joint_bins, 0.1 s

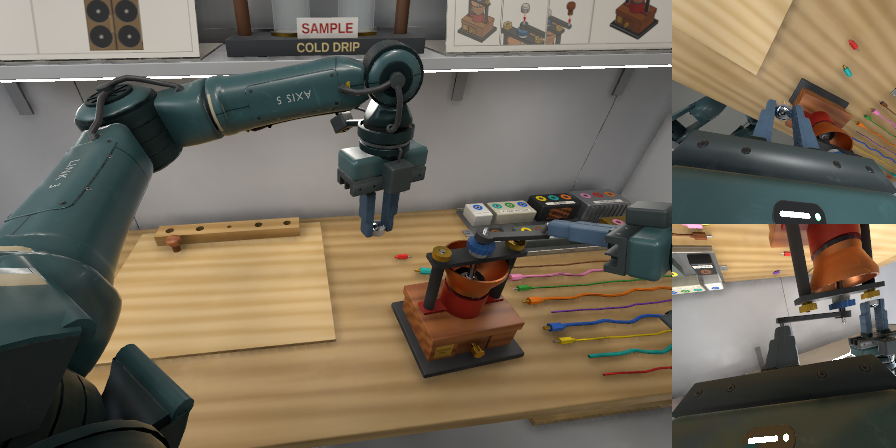R joints 81 37 -81 88 -65 30 -35, 587 -4 984, 36 86 -37, -92 39 1, 0. L joints 101 48 -86 101 -80 100 114, 458 221 977, 0 0 -100, 87 -50 0, 24. Torso joints 310. Base. Head 35 35. Camera 102 50 1255, 67 46 -58, 57 -82 0

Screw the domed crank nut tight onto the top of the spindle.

128 128 128 128 128 128 128 1 131 110 128 113 130 130 151 0 128 128 128 128 128 128
